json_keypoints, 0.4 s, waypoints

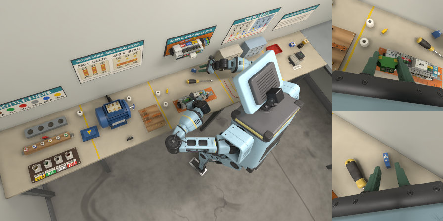R 609 -186 68, 60 35 -72, 52 -85 1, 33. L 451 162 173, 67 -13 -73, -17 -98 2, 41. Base. Camera 156 884 1560, 21 -36 -91, -66 -74 14
{"right": {"points": [537.3, -228.7, 153.9, 595.6, -163.6, 67.6, 623.1, -208.8, 68.3]}, "left": {"points": [370.5, 177.8, 260.3, 445.6, 131.7, 173.3, 456.1, 191.7, 171.8]}, "base": [0.0, 0.0, 0.000]}

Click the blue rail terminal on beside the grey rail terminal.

{"right": {"points": [543.9, -228.3, 148.7, 602.5, -162.5, 63.0, 629.8, -207.8, 63.3]}, "left": {"points": [370.5, 178.3, 260.0, 446.4, 137.1, 173.0, 455.1, 186.9, 171.7]}, "base": [-0.1, -0.1, 0.000]}
